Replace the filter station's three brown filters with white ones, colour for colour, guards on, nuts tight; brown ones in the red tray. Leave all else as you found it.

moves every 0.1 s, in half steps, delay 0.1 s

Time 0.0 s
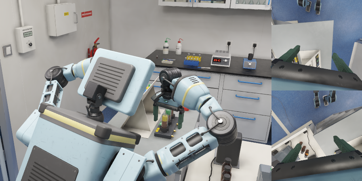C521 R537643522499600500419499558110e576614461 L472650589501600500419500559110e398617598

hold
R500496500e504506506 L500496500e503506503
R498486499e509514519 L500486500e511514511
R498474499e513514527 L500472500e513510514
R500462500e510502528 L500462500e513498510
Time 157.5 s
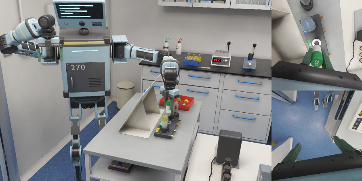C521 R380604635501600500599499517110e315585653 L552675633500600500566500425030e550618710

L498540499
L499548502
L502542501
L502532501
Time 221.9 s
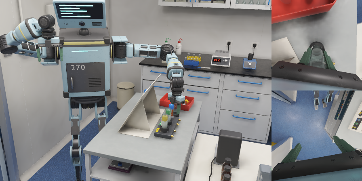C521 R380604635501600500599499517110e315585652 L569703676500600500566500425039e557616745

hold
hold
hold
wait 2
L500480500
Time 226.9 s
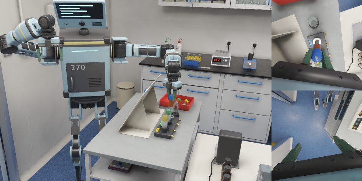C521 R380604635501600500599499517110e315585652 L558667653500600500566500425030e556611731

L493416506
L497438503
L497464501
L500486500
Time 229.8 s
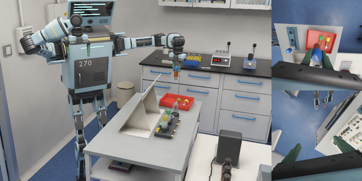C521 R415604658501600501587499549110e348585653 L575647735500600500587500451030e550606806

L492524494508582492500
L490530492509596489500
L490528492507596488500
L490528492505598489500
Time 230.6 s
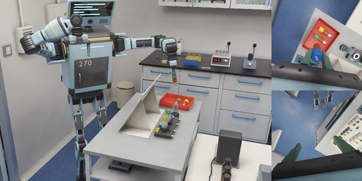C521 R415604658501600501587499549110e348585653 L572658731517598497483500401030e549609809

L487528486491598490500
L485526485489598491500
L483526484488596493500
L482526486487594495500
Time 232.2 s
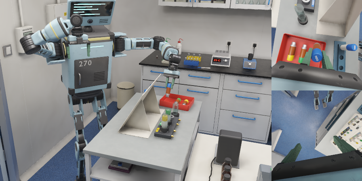C521 R416604658501600501587499549110e348585653 L562677724482591462410500543030e547613817

L497542501
L497556501500498500500
L500558500
L501548503
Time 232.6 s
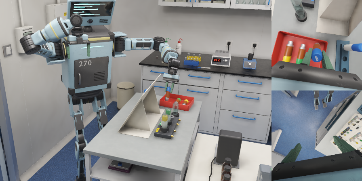C521 R416604658501600501587499549110e348585653 L562686724482591462409500542031e548614816

L502532505
L506522516
L513518527
L519528538
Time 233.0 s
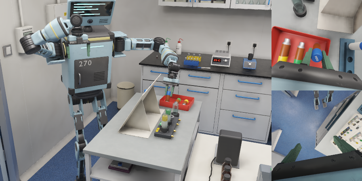C521 R415604658501600501587499549110e348585653 L563693726482590461409500542031e548616815

L518538540
L516546539
L513548531
L509542521
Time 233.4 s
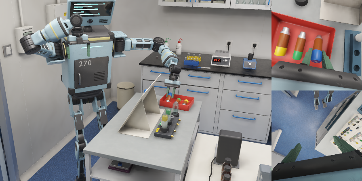C521 R415604658501600501587499549110e348585653 L567700734482590461409500542030e547617819

L505534513503500499512
L502518505
hold
hold
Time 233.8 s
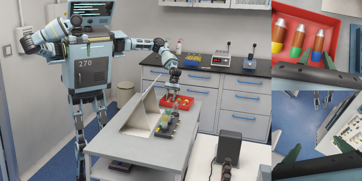C521 R415604658501600501587499549110e348585653 L568706736483590461409500542042e547618818

hold
hold
L500478500
L500454500
L498434499
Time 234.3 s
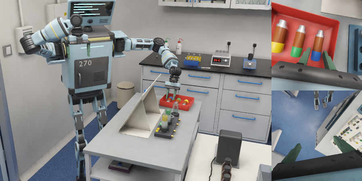C521 R416604658501600501587499549110e348585653 L568702736483591461409501542042e547618818

L492428499502502501500
L476436496507502499500
L457452493512504497503
L436462488516506492500
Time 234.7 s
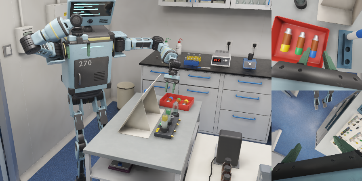C521 R415604658501600501587499549110e348585653 L562687736484593466410500543045e545615824

L419468487520506489500
L412468487522506490500
L408468487524506490500
L408470487523506488500e517490449
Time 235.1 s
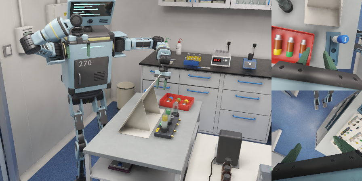C521 R415604658501600501587499549110e348585653 L546681733490597480412500547045e546614821

L408472487523508488503
L418476489520506489500
L430486490516504492500
L453502493513504495500
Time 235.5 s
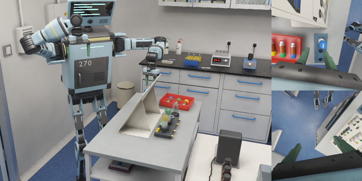C521 R415604658501600501587499549110e348585653 L527675731498600495414501551048e549612809

L475514498
L491512501
L497504501500500500500
hold
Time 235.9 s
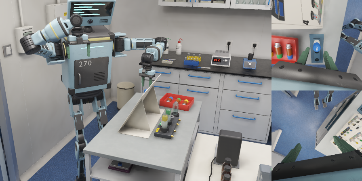C521 R416604658501600501587499549110e348585653 L522677730500600500414500552048e551612801

hold
hold
L501518498
L500536500
L500552500
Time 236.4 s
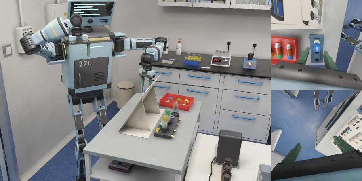C521 R415604658501600501587499549110e348585653 L522679730500600500414500552048e551613801

L500560500
L498556499
L500544500
L500530500
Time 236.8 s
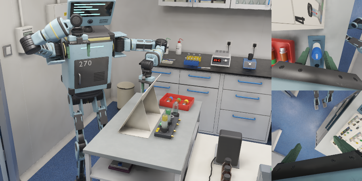C521 R415604658501600501587499549110e348585653 L522691730500600500415500552048e551617799

L500520500e500498494
hold
hold
hold
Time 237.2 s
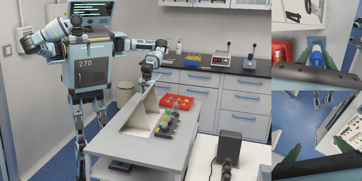C521 R415604658501600501587499549110e348585653 L522695730500600500415500552048e551617798

L499500502500500500473
hold
L500500500
hold
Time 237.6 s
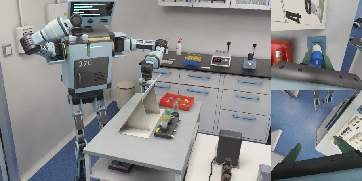C521 R415604658501600501587499549110e348585653 L522695730500600500415500552031e551617798

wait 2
L500476500
L500448500
L501424498
L504416502502494501500
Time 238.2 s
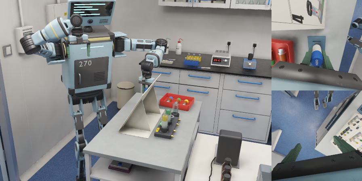C521 R416604658501600501587499549110e348585653 L522689730500600500414500552030e551615799

L517422505502470501500
L535436510500442500500
L549448517500418500500
L559456520501402498500
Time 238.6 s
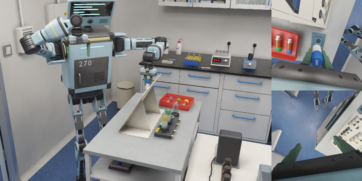C521 R415604658501600501587499549110e348585653 L527672732500600500403500523030e550611807

L563462520501396498500
L563462520501396498500
L561462519501396498500
L561462519500396500500
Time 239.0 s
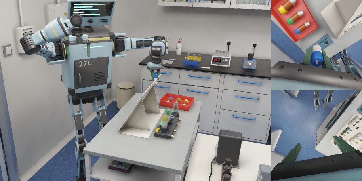C521 R415604658501600501587499549110e348585653 L539664736500600500410500456030e548611813

L562464517500396500500
L563466516503396499500
L563470509503394499500e501490498
L562476502501394498500e502488496
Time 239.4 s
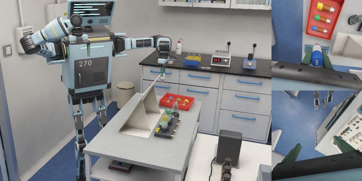C521 R415604658501600501587499549110e348585653 L553656740500600500469500405030e547610816

L563482494501396498500
L563486490501396498500
L563488485501396498500
L561496484501400498500
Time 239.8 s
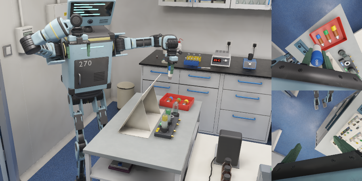C521 R415604658501600501587499549110e348585653 L567651739500600500547500412030e548608813

L544508488501428498500
L525514493501460498500
L510510498500482500500
L502504501498494499500
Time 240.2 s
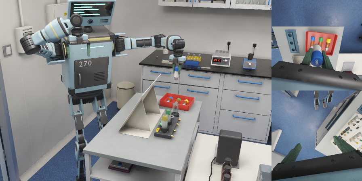C521 R416604658501600501587499549110e348585653 L577653737500600500587500451030e549608808

hold
hold
L500498500 B501500499
B505498491
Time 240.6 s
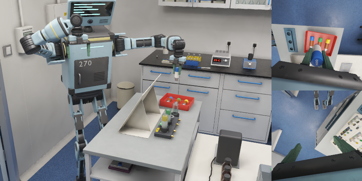C521 R415604658501600501587499549110e348585653 L577653737500600500588500452030e549608808

B514495475
B523492458
B530489445
B535487437
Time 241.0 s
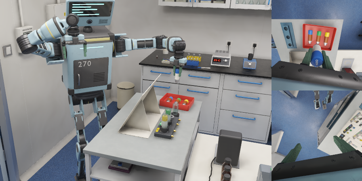C521 R409603653501600500591499542110e341585652 L576653720500600499584499446030e553608793

B536487434
L498498499 B534488438
B529489446
B523491459
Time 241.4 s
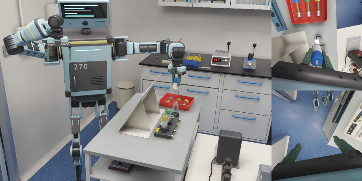C521 R389604638501600501597499524110e322585651 L565653671500600500572500430030e558608748

B514495474
hold
hold
hold
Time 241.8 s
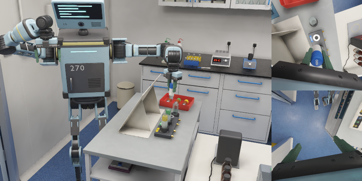C521 R378604632501600501599499515110e314585652 L557653650500600500565500424030e557608728

hold
hold
hold
hold
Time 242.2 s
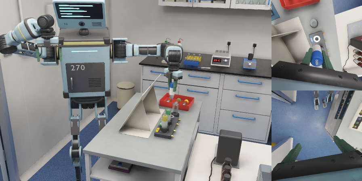C521 R379604634501600501599499516110e314585652 L558653652500600500566500425030e557608729

hold
L501516503
L500536500
L502558501
